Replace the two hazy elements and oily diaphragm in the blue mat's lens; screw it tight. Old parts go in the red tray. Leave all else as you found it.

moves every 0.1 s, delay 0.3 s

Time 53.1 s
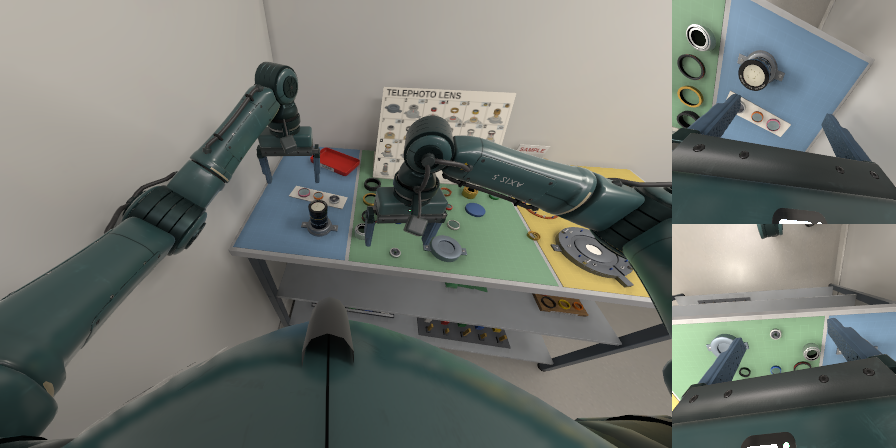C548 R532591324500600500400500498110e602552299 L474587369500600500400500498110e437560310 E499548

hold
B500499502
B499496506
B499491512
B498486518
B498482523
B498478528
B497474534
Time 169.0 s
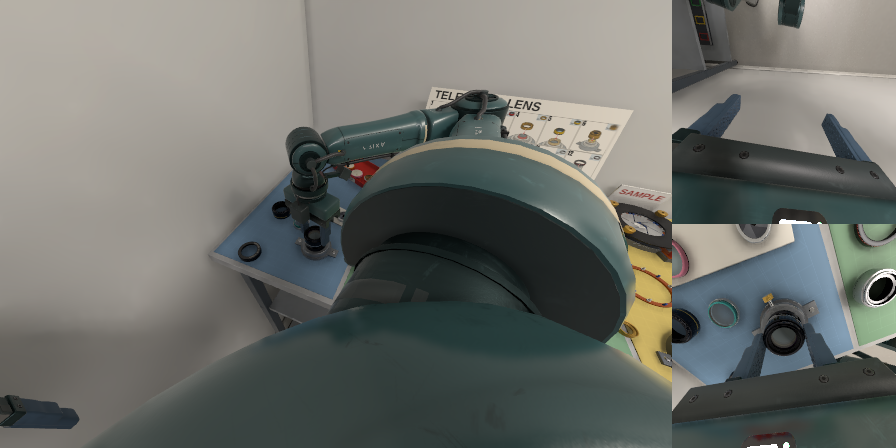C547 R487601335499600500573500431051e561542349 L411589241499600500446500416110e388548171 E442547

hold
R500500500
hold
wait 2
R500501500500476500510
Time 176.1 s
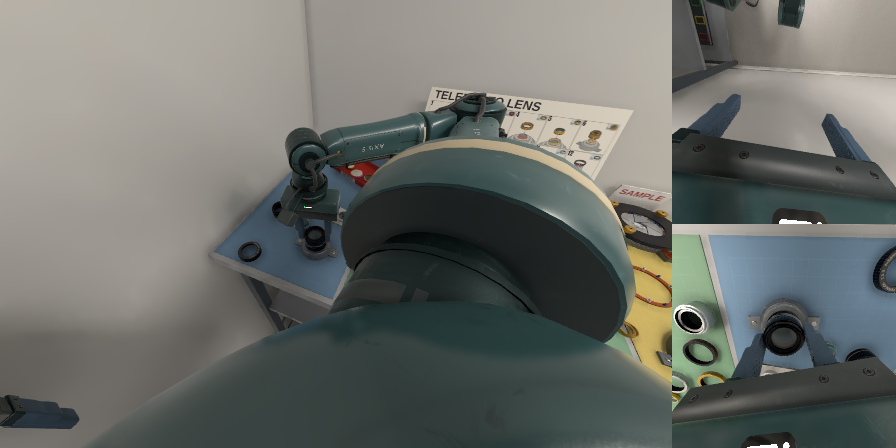C547 R487601335500600500402500517051e561543349 L411589241499600500446500416110e388548171 E442547

R500500500500558500500
R500500500500558500500
R500500500500558500500
R500500500500558500500
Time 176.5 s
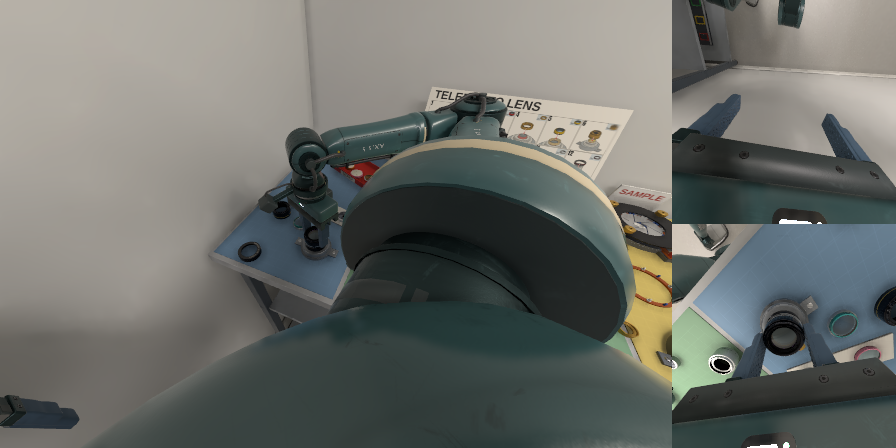C547 R487601335500600500440500580051e561543349 L411589241499600500446500416110e388548171 E442547

R500500500500558499500
R500500500500558499500e498498502
R500500500501559500500
R500500500501559500500
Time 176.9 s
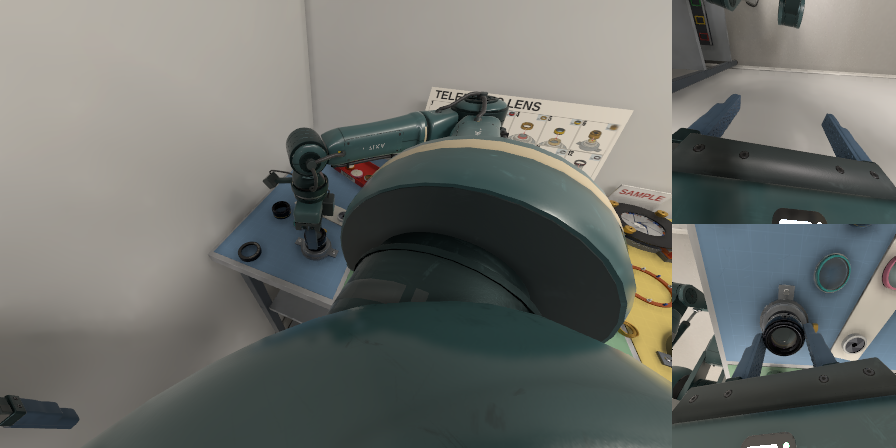C547 R487601335499600500521501598051e562543349 L411589241499600500446500416110e388548171 E442547

R500500500500558499500
R500500500500557499500
R500500501500552499500
R500500501500546499500
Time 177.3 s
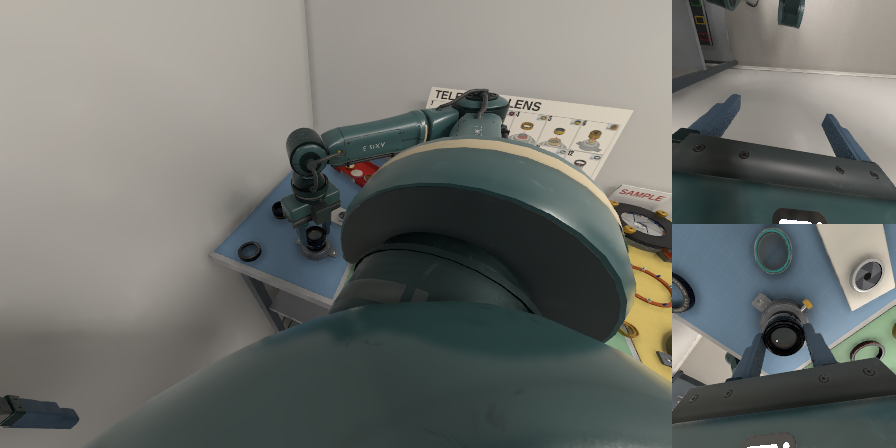C547 R487601335499600500588501548051e561542349 L411589241499600500446500416110e388548171 E442547

R500500500500544499500
R500500500500544499500
R500500500500544500500
R500500500500542499500
